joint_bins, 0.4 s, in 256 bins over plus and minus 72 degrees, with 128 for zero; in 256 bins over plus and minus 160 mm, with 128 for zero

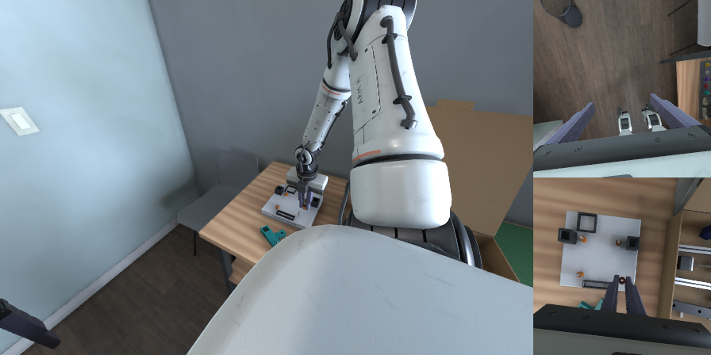R joints -23 140 -48 114 -50 17 80, 239 -599 106, -1 -21 -98, -100 2 1, 15. L joints 85 25 -79 92 -94 99 -114, 479 95 192, 0 0 -100, 0 -100 0, 128. Torso joints 403. Base. Head -60 34. Camera 114 -77 591, 41 -72 -57, -87 -50 0

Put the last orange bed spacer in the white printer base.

120 127 134 125 127 126 129 13 128 128 128 128 128 128 128 255 128 128 128 128 128 128
